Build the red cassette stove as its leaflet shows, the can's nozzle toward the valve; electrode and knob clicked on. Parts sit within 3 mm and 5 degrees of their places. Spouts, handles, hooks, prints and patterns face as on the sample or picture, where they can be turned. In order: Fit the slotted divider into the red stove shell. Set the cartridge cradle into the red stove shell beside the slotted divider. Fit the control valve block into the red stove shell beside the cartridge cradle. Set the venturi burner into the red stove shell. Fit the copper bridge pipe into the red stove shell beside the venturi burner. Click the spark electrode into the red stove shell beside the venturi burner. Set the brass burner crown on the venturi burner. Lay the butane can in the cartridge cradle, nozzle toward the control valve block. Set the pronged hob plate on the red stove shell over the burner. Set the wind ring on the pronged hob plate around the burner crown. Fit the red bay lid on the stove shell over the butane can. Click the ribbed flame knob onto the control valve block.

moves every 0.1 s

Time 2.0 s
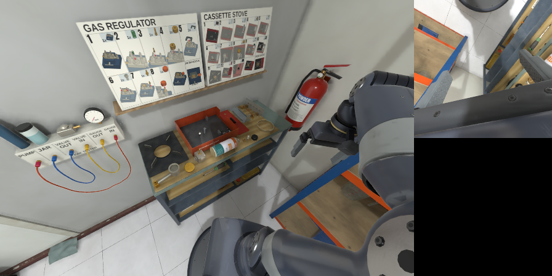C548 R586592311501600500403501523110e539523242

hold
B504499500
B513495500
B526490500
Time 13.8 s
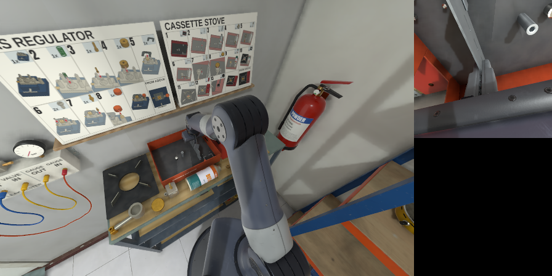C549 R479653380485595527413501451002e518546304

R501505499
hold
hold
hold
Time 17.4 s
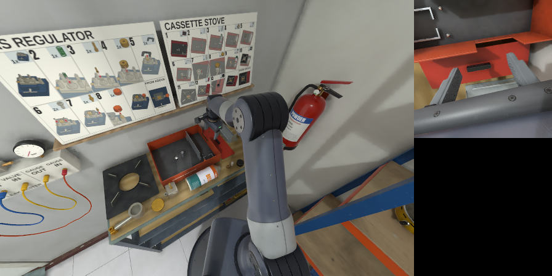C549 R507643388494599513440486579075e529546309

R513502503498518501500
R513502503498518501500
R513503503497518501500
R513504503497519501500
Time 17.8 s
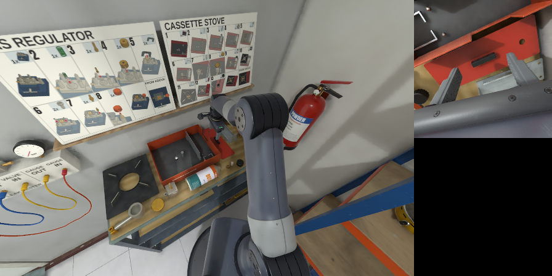C549 R513645390496599510464489593075e531548311

R514503504498519501500
R514503503498518501500
R513503503498518501500
R513504503498518500500
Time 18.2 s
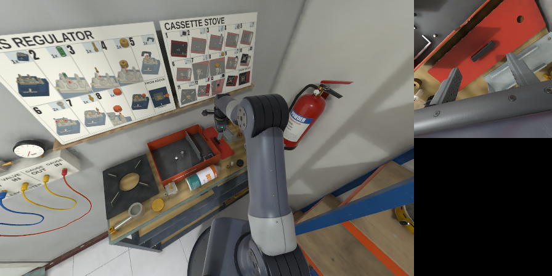C549 R518647392497600508491492599075e533550313

R513504503498518500500
R513504503498518500500
R513504503498518500500
R513504503498519500500
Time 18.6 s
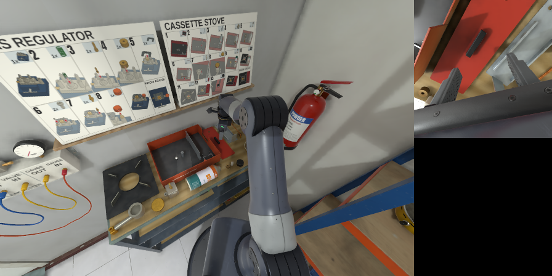C549 R524649393498600505519496598075e535552316

R514505503498519500500
R513505503498518500500
R513505503498518499500
R513505503498518499500
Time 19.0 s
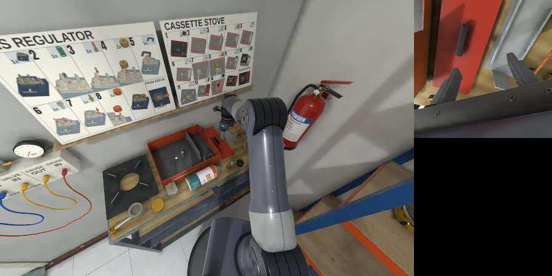C549 R529651395500600502546498589075e537555319

R513506503498519499500
R513506502498519499500
R513506503499518499500
R513506503499518499500
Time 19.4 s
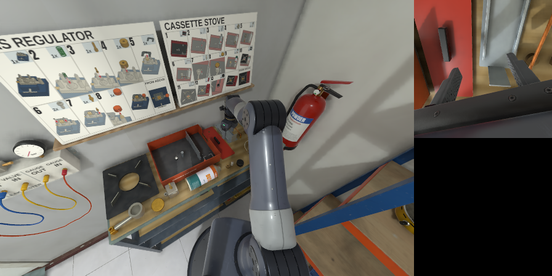C549 R535655397501600499569500573075e539559322

R513506504499518499500
R511506504499516499500
R510507505499515499500
R507506506499513499500
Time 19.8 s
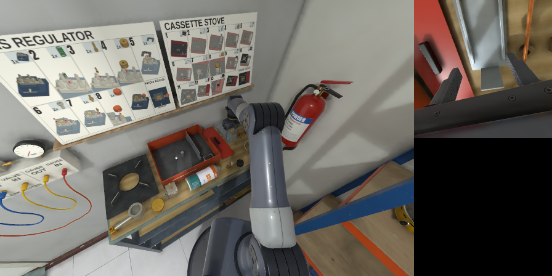C549 R539658399502600497584500554075e541563325

R505506505499510499500
R503504504499507499500
R501503504500504499500
R500501502500502500500
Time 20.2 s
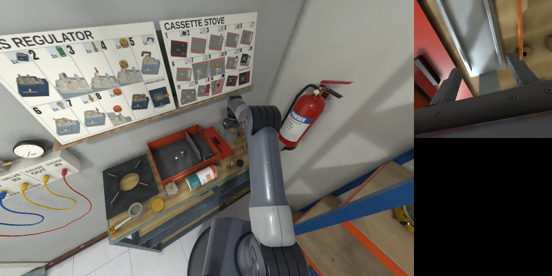C549 R540660402503600495589499546075e542567328

R500500500
hold
hold
R498502504
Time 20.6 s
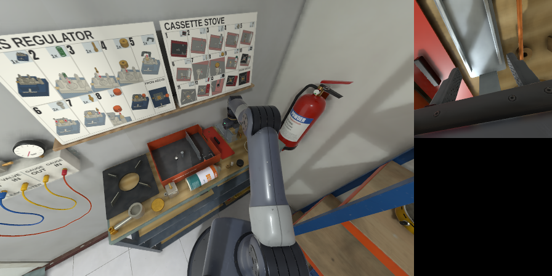C549 R540660402503600495589500545075e542568328

R495505510
R492509515
R491510517
R491510516
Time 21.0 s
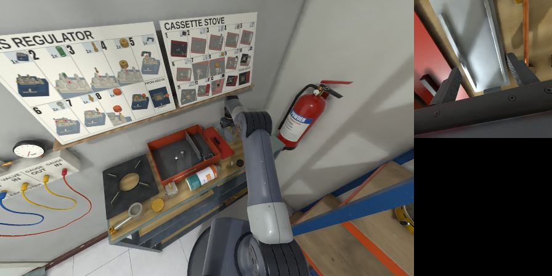C549 R536664409503600495589500545075e540576332

R493507513
R496505508
R498503505
hold
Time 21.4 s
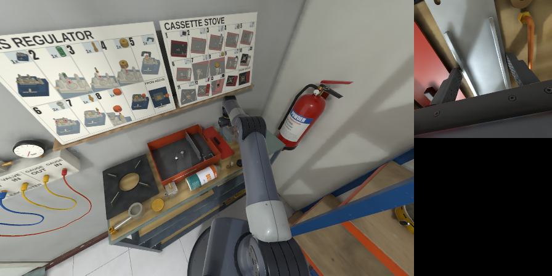C549 R534666413503600495589500545075e539583335

R500500500
hold
R500499499501500500473
hold
R501498499
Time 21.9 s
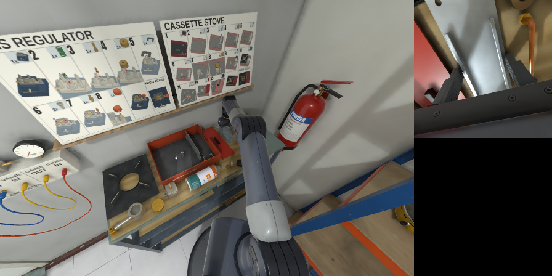C549 R534666413503600496589499545066e539583335

R501499499
hold
hold
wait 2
R503495495501499500500
